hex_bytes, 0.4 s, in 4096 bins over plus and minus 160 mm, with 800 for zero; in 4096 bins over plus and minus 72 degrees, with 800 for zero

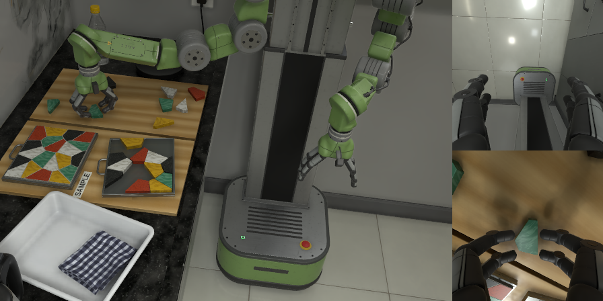R -349 955 1236, 0 100 0, 87 0 49, 36, tips 19 -26 130, 18 26 131, -18 26 131, -18 -26 131. L 353 952 995, 0 100 0, -99 0 10, 126, tips 18 74 147, 18 -74 147, -18 -74 147, -18 74 147. Base. Camera 978, 4 66 75, 100 -7 0

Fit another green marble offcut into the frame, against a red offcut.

7FB803820800800800CF480084C8008007A98018007A680580085B801800800800800800800000800800800800800800800800800800800800800800800
